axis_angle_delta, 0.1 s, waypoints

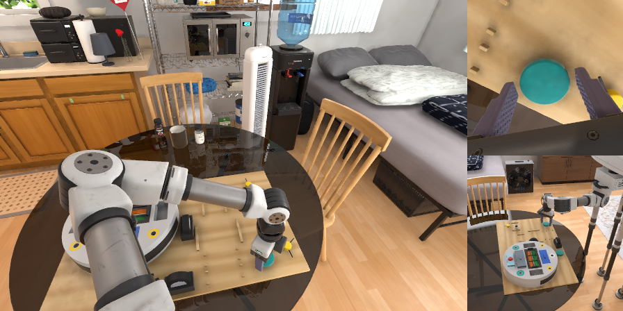R 514 -239 36, 0 0 -100, 57 -82 0, 66. Base. Camera 250 -32 656, 73 -30 -61, -37 -93 0

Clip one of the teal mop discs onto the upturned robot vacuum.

position: 0.0 0.0 0.0; gripper: 2.6
base: 0.0 0.0 0.0
